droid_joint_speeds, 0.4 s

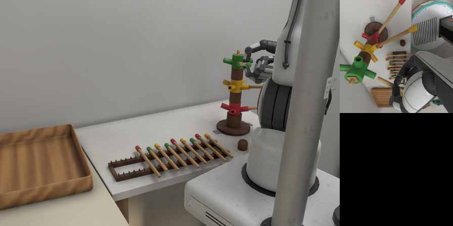R joints 67 10 116 8 99 36, 406 -263 284, 76 63 -16, -29 10 -95, 0, tips 24 54 155, 27 78 157, 9 64 90, -14 61 80, -31 59 73. Torso joints 539. Base. Camera -327 658 617, 70 -59 -40, -64 -77 2

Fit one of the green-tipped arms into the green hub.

[-0.01, 0.06, -0.06, -0.01, 0.01, 0.01, 1.00, 0.000, 0.000, 0.000, 0.000, 0.000, 0.000, 0.000, 0.000, 0.000, 0.000, 0.000, 0.000, 0.000, 0.000, 0.000, 0.000, 0.000, 0.000, 0.000]
